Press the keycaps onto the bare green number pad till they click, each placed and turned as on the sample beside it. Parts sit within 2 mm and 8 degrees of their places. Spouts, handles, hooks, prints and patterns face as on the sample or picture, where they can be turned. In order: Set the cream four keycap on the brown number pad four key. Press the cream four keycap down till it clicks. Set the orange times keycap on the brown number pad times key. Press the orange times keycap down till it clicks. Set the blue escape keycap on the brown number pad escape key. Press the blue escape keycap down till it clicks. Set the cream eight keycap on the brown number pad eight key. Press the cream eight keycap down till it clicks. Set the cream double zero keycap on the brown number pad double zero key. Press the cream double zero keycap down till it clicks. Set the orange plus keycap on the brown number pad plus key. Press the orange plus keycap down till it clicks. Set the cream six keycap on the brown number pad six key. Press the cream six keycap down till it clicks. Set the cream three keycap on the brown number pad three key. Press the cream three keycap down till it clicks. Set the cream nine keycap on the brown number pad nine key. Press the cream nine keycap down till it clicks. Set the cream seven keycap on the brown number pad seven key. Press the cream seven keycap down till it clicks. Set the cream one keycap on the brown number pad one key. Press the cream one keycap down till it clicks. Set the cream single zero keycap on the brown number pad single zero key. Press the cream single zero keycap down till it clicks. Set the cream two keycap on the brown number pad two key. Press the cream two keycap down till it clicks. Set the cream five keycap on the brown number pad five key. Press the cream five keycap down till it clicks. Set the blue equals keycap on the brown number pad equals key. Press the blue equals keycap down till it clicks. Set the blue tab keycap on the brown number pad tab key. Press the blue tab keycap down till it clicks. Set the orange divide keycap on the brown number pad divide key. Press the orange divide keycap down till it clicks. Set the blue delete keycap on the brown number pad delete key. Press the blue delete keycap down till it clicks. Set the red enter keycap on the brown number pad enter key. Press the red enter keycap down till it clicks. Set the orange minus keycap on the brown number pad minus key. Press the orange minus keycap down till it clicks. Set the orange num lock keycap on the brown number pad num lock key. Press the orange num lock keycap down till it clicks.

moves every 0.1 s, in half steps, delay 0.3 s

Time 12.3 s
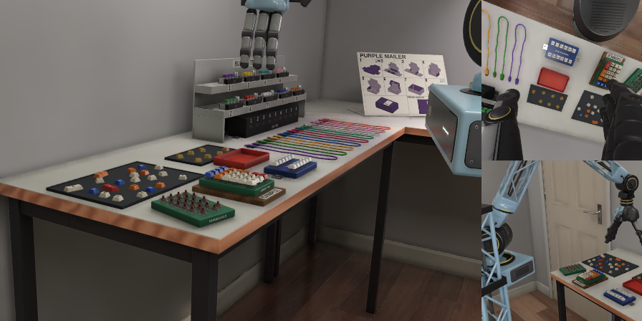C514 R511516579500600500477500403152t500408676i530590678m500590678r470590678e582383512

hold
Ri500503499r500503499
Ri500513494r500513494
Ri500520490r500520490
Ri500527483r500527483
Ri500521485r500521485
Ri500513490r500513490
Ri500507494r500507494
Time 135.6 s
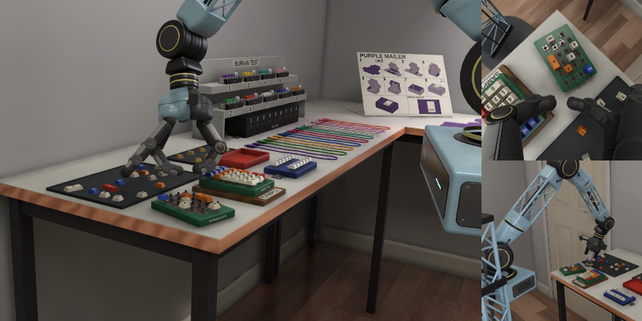C514 R472572513508593463402501480017t500479658i530622659m500519660r470624657e539421513

R477500546500538500500
R477500546500540502500
R475498546500540502500
R477498548500538500500
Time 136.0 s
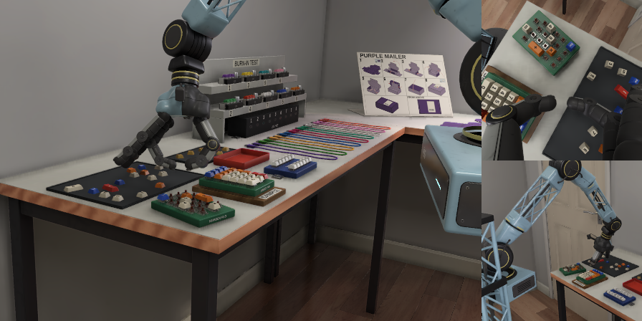C514 R467572522499593462400502507017t500479658i530622659m500519660r470624657e540423516

R477500548502538500500
R477500546502538500500
R479498546500538500500
R477498546500538500500
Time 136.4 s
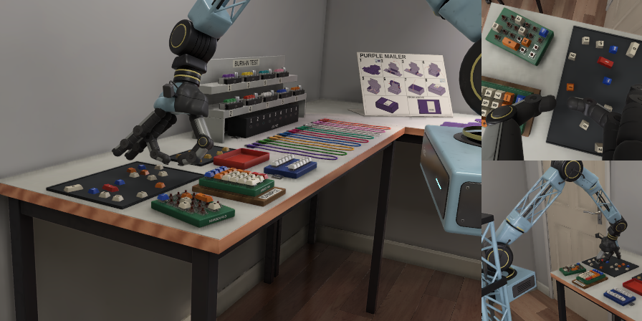C514 R462572532488592464406502535017t500479658i530622659m500519660r470624657e541424519

R477500546500538500500
R477504544500538500500
R481518540502532500500
R486528529502524502500
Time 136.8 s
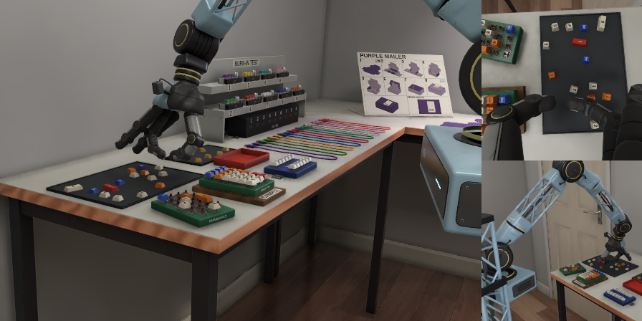C514 R456571543479593469421502561017t500479658i530622659m500519660r470624657e540425520

R493532517502514502500
R498526506
hold
R500504498500500500500
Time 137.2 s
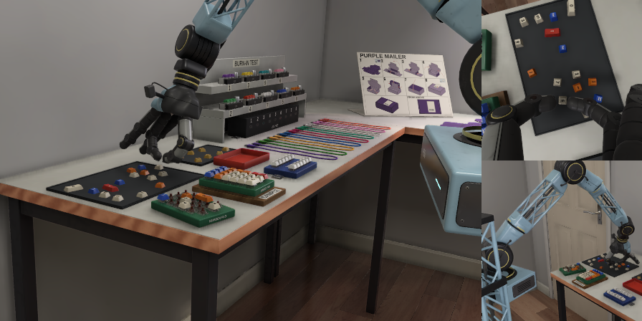C514 R453575549473593474433502574017t500479658i530622659m500519660r470624657e538428521

hold
hold
hold
R500506500502498502500
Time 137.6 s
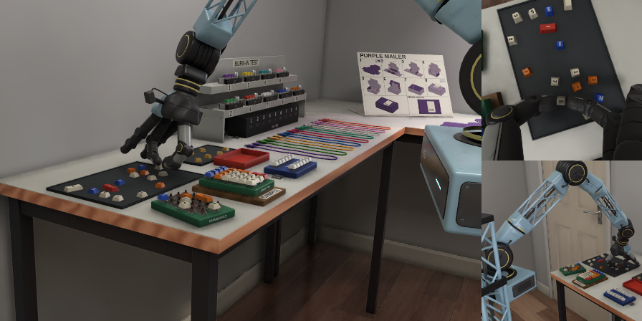C514 R453578550473593474434502575017t500479658i530622659m500519660r470624657e537430523

R498512498
R498522498502500504500
R498526498502500504500
R502522500
R500512498
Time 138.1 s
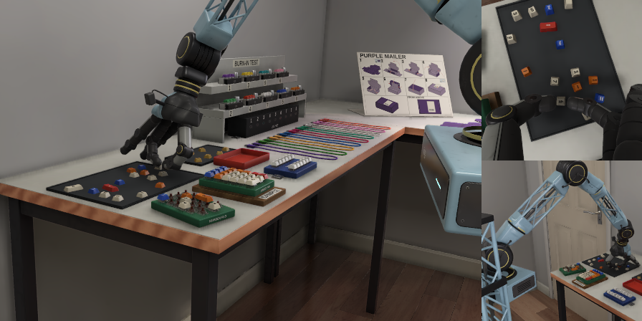C514 R453579549472593475433501575017t500479658i530622659m500519660r470624657e537430523

hold
hold
Rt500503501i500502498m500497500
Rt500504501m500495500
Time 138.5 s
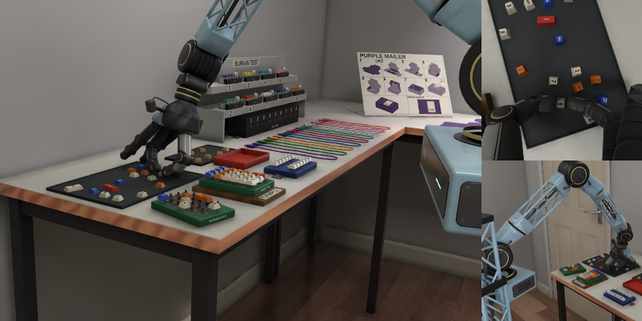C514 R453583550471593476434498575017t500479657i530622659m500519660r470626656e537432525

Rt500504501
Rt500503501m500495501
Rt500499500m500498499r500498502
Rt500500499i500500499r500495505
Ri500498501m500498498r500493506
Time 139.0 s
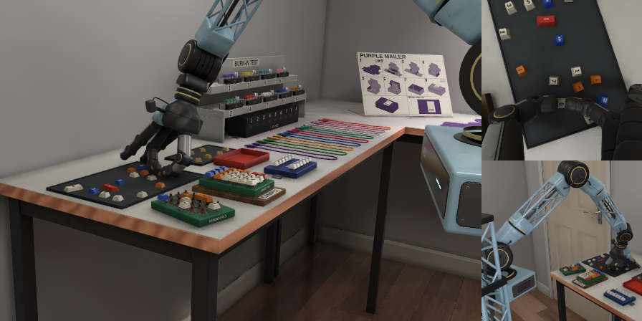C514 R453583549471593476434498575011t500482658i530621660m500516660r470626656e537432525

Rt500501500i500498501m500497499
R500508498i500501499r500493506
R500514496
R500520496498498498500
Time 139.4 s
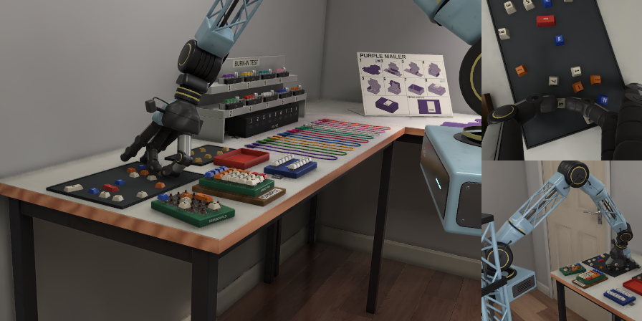C514 R453583550470593477434498575011t500481657i530616664m500515660r470625657e537432525

R500526496i500503497r500493506
R500530498
hold
R500526498
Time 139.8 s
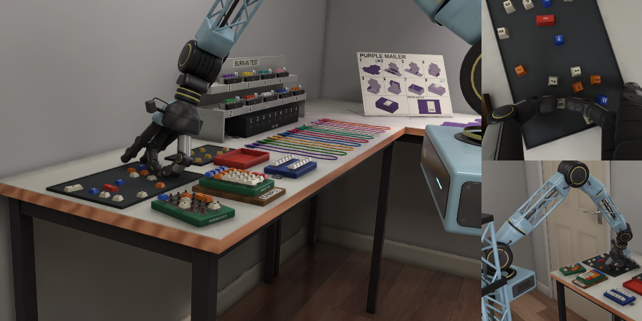C514 R453583550470593477434497575011t500481656i530614666m500515659r470625657e537432525

R500524496
R500520496
R500518496
R500514498
R500512498
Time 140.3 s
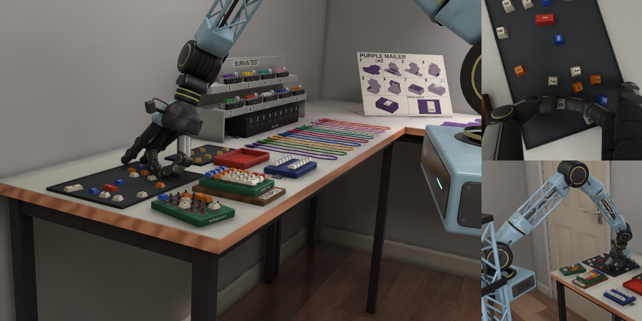C514 R453583550470593478434497575011t500481656i530611668m500515659r470625657e537432524

R500508498
R502506496
R500504496
R500500496
R500498496
R500494496
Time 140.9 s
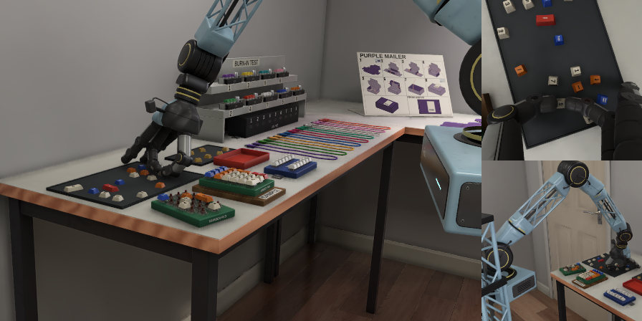C514 R453583550470593477434497575011t500481657i530611668m500515660r470624657e537431524

R500488496t500502499r500493506
R500482496
R500480496m500497499r500493506
R498484498
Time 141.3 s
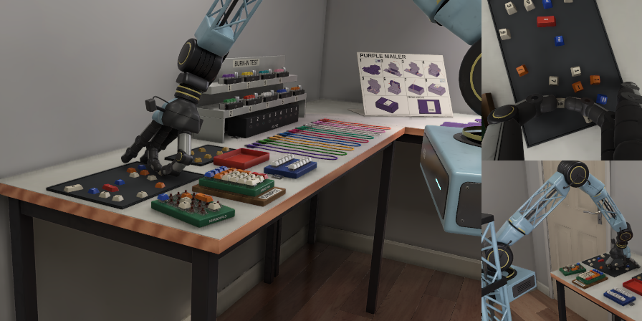C514 R453581550471593476434498575011t500481658i530611668m500515660r470622659e537431524

R498492500r500498502
hold
hold
R507490485
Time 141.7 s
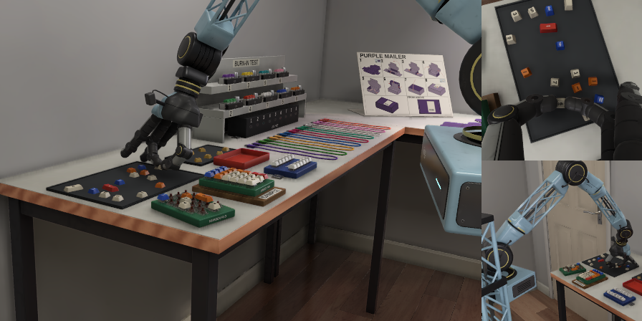C514 R453578549471593476433499574010t500481658i530611668m500515660r470616664e538429523

R516480469
R528476440500498500500
R536484419
R541492405500496498500
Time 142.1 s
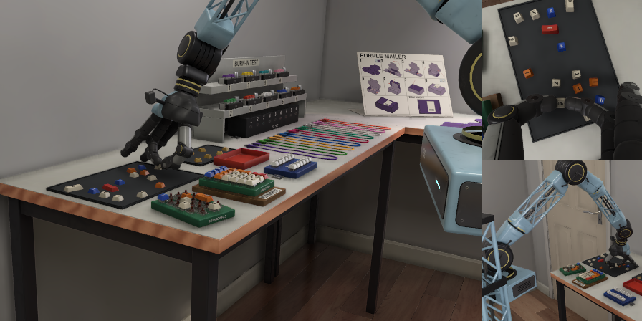C514 R454576546471593476433499574010t500481658i530611668m500515660r470615665e539427521

R543494405
R543494405498496498500
R543494405
R543494405498496498500
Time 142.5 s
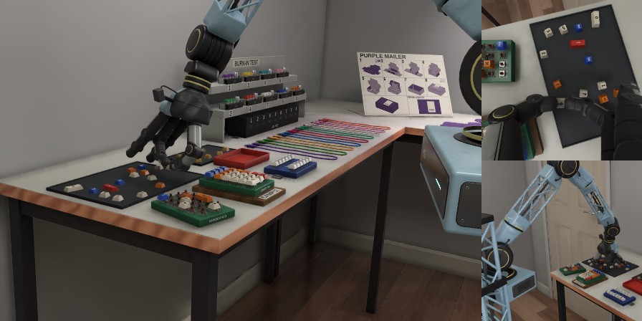C514 R462574528472593475432499573010t500481658i530611668m500515660r470615665e544418514

R541494405
R541494405498496500500
R541494407498496500500
R538498415498496498500
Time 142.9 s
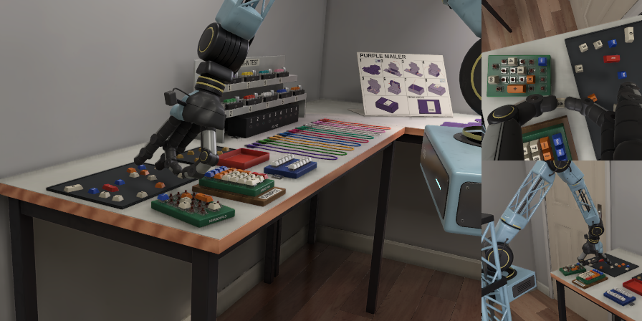C514 R470573511473593474431500572010t500481658i530611668m500515660r470615665e548413508

R531502430
R521512454
R512514477
R503510492
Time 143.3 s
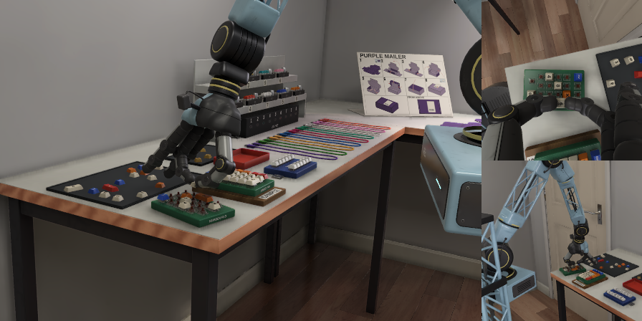C514 R478572493474593473429500570010t500481658i530611668m500515660r470615665e552408502

R502504496500498500500
hold
hold
hold
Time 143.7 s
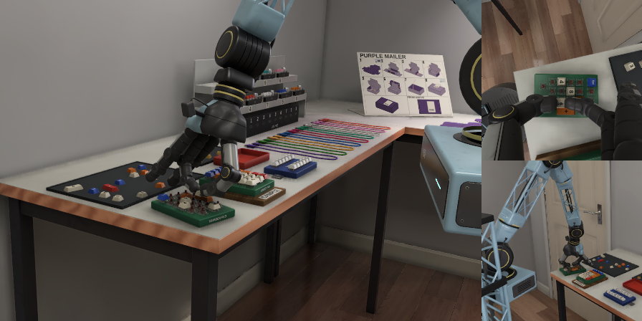C514 R480574488474593473429500570010t500481658i530611668m500515660r470615665e552408502

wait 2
R498506502
R496512502500502502500
R496514502
R500512502
R500506500
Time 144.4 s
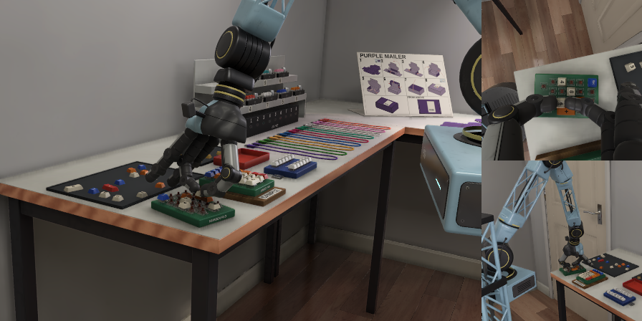C514 R480575488474593473428500570010t500481658i530611668m500515660r470615665e551408503

R500504500
hold
hold
hold
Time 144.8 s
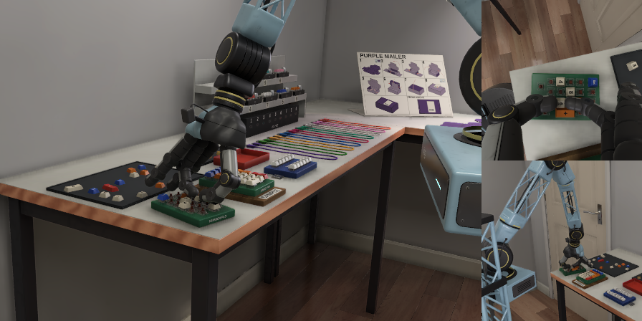C514 R479577489473593473429500570010t500481658i530611668m500515660r470615665e551410506

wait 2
R500496500
R500492500
R500490500
R502488500
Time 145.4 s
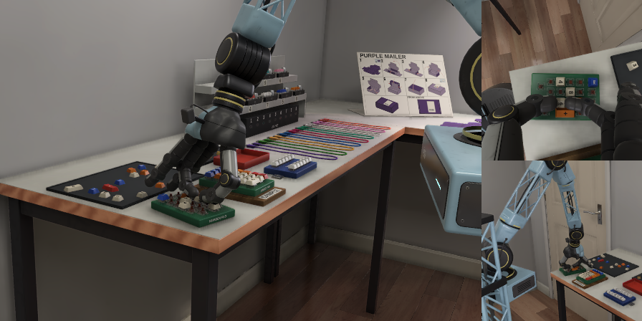C514 R479577489473593473429500570010t500481658i530611668m500515660r470615665e550410506

R504490504
R504492504
R502498504
hold
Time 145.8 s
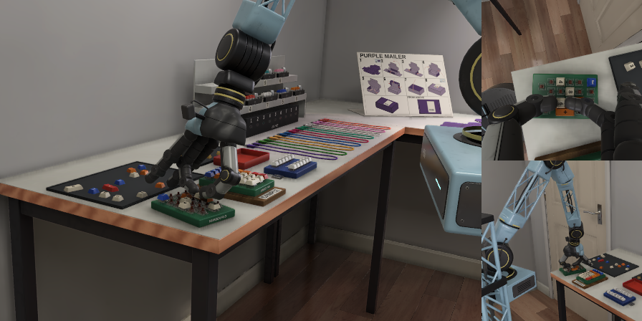C514 R480575489473593473429500570010t500481658i530611668m500515660r470615665e552409504

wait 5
R498506496
R496512494500500498500
R496514494
R498510498
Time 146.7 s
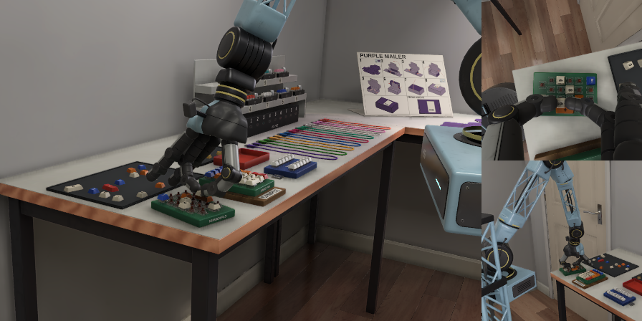C514 R480575489473593473429500570010t500481658i530611668m500515660r470615665e552408504

hold
R502504500
hold
hold
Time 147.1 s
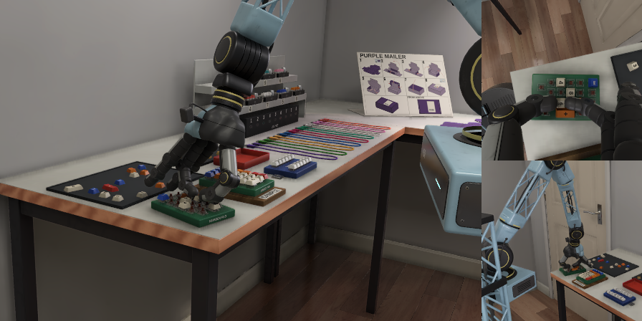C514 R479577489474593473429500570010t500481658i530611668m500515660r470615665e550410505

R500500500
hold
hold
hold
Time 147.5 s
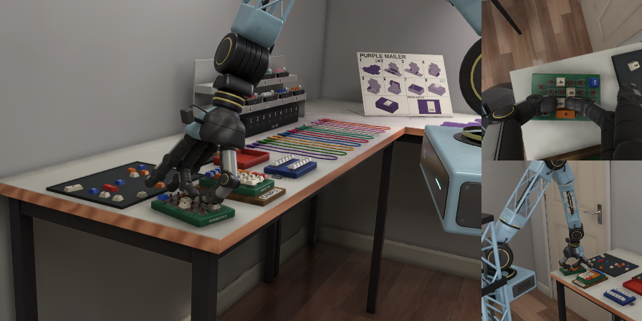C514 R479577488474593473429500570010t500481658i530611668m500515660r470615665e550410505

R498500500
hold
hold
Ri500505496
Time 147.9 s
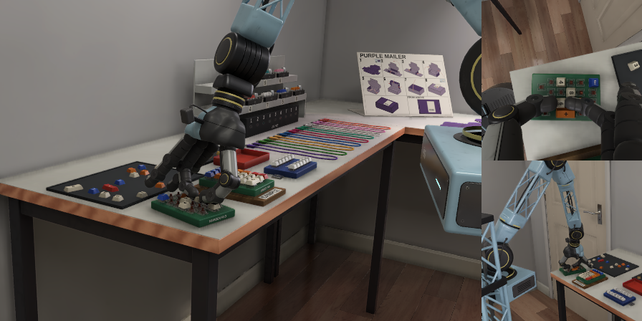C514 R479577488474593473429500570010t500481658i530611668m500515660r470615665e550410505

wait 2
R500498498
R500492498
R500488500
R502488502t500502500m500498499
